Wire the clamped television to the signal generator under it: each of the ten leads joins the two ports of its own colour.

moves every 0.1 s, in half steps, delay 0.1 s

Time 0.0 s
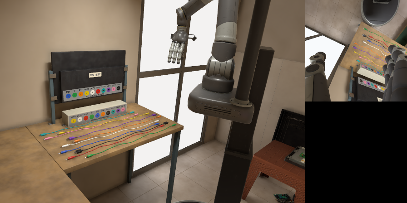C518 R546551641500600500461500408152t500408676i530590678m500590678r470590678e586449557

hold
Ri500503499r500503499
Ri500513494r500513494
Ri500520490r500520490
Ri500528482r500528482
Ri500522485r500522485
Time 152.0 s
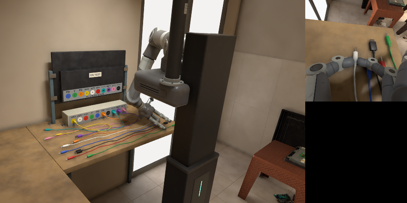C518 R519661626562570536561486422004t500483657i530622660m500511660r470623658e510520603

R502506497i500491507
Rt500522485i500492506m500466473
Ri500508493r500505496
Ri500512490r500509491
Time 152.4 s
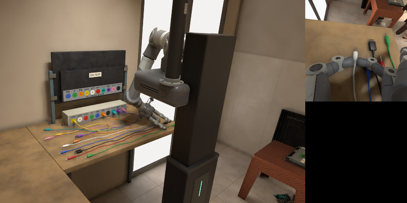C518 R519661626562570536561486422004t500483658i530613667m500511661r470620661e510519603

Ri500513489r500508493
Ri500508493r500503498
Rr500501499
Rr500499501
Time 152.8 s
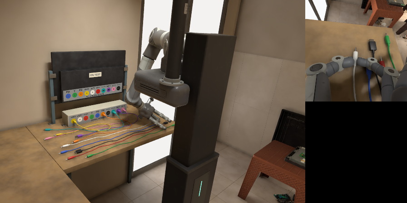C518 R519661626562570536561486422004t500483658i530625657m500511661r470626655e510519603

Rr500499501
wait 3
R494492494500498500500
R483476489500496500500
R468466486502484501500
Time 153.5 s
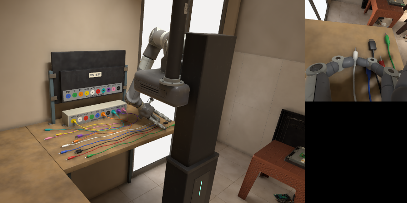C518 R519660625561570536562486423004t500483658i530626655m500510661r470625657e510519603

R455464480502472501500e478468493
R444468476502466501500e471472490
R437472473503466502500e463476488
R429472470503466502500e459482485
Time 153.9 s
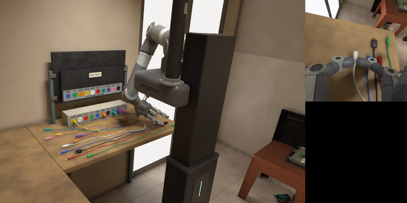C518 R509653622553570548575488435004t500483658i530626655m500510661r470625657e505511601

R424474467502466501500e458482484
R419476466502466501500e454486482
R416480464502466504500e451486480
R414482463502466504500e454490479
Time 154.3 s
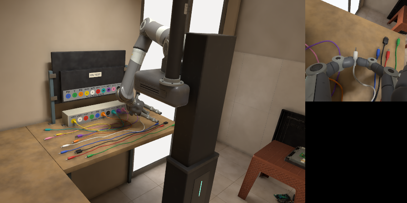C518 R492647615537570561590490457004t500483658i530626655m500510661r470625657e495507598

R413484465501466503500e458494480
R411486464501466503500e460494481
R411488464501466503500e461500479
R414494460501468503500e466502483
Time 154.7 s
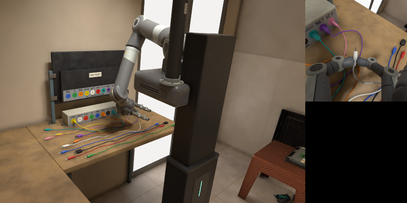C518 R471643607518570569598493482004t500483658i530626655m500510661r470625657e485505593

R413494462501468503500e465506480
R411498464501466503500e465508480
R413502462499466504500e470508483
R414506463499466504500e474510485
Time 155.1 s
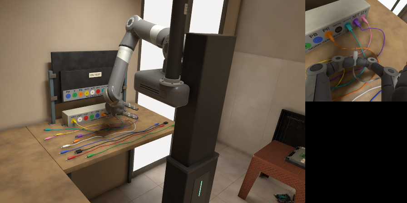C518 R451642598499570571600494508004t500483658i530626655m500510661r470625657e477506589

R416510464498466503500e477514485
R418512465498466503500e480516487
R420512469499464504500e483518489
R423516471498464503500e487516491
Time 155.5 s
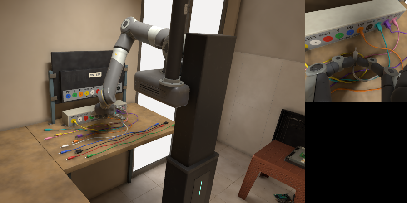C518 R431644590479570568594496533004t500484658i530626655m500510661r470625657e471509585

R429520477498466503500e492514497
R436522485498466503500
R444526490498466503500
R454528501496474502500
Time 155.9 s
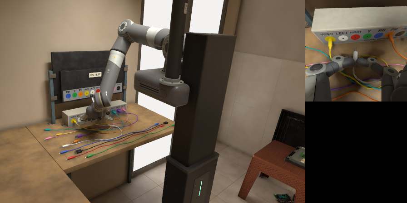C518 R414648585460570559582498557004t500484658i530626655m500510661r470625657e468513583

R463524509497486501500
R480514509499494502500
hold
R502500501
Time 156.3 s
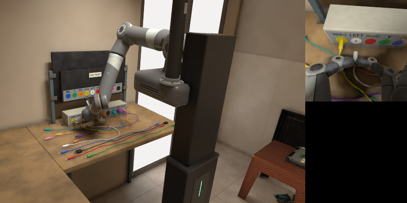C518 R406653585452570553574500567004t500484658i530626655m500510661r470625657e467516583

R502500501500500500500
R499500502
R495500508498498499500
R487500516
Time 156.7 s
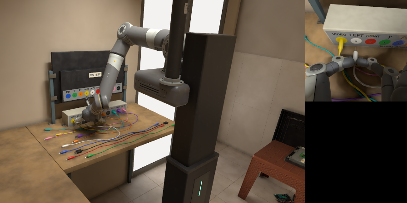C518 R406653585452570553574500567004t500484658i530626655m500510661r470625657e468516583

R486500517
R490500512
R492500509
R495500508
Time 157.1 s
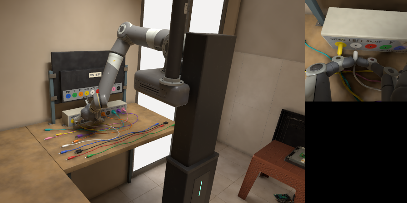C518 R403653589452571552573500568004t500484658i530626655m500510661r470625657e468515583

R496500507
R497500505
R498500503
hold
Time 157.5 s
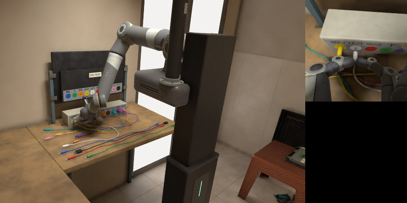C518 R402653590452571552573500568003t500483658i530626655m500510661r470625657e468515583

hold
R497500505
R492500509
R491500511
R492500509
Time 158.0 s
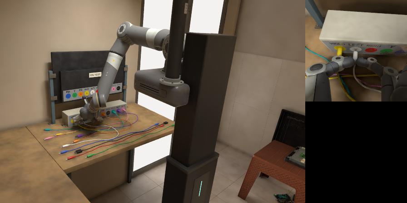C518 R401653591452571552573500568003t500483658i530626655m500510661r470625657e467515583

hold
hold
R497500505t500503498i500498501m500485489
R499500502t500497499m500508499
R499500502i500499501m500510499
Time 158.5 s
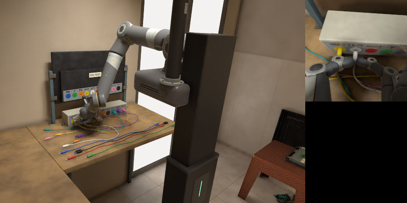C518 R401653591452571552573500568004t500483659i530625656m500509660r470625657e467515583

R501500498t500498499m500512500
R507502493506502502500t500498500m500505501
R512504486513504506500m500500501
R510510485514506507500t500500501m500497500
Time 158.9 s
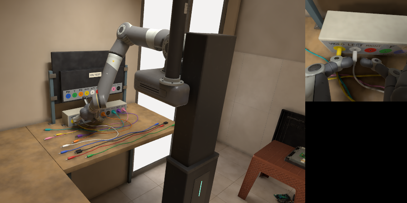C518 R402653590452568555574499567016t500481657i530625656m500519660r470625657e467516583

R507510490514506507500m500498500
R505508492509502504500
hold
hold
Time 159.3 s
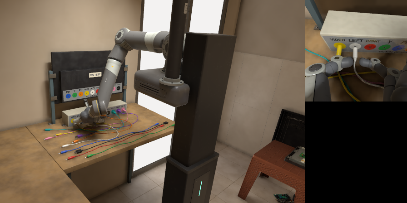C518 R403654589451562561576497565013t500481658i530625657m500517660r470625657e465523581

hold
Rt500504500m500496500
Rt500505500m500495500
Rm500495500
Rt500504500m500495500
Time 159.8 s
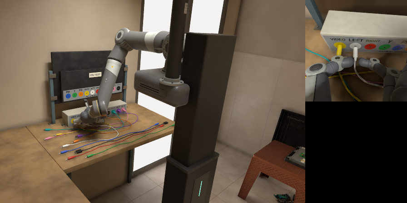C518 R403654588450562561576497565008t500483658i530625657m500515660r470625657e465523581

Rt500504499m500495500
Rt500504499m500495500
R501502503t500505499m500495500
R497502508m500495500
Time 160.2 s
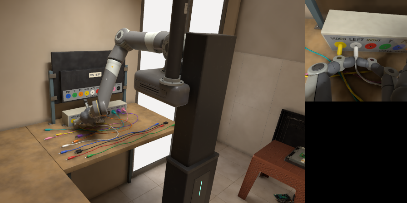C518 R403654588450562561576497565000t500486659i530625657m500510660r470625657e465524581

R491502513t500500499m500498499
R488500518t500504497i500498502m500494496r500499501
R482500524i500496504r500497502
R480500527i500495504r500497503
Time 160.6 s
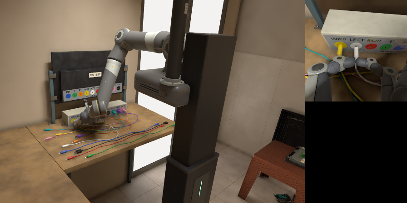C518 R403655588450562561576497565000t500486658i530625657m500509660r470625657e465523581

R479498529i500497503
R481498528r500496503
Ri500498502m500494499r500498502
Ri500499500r500498501
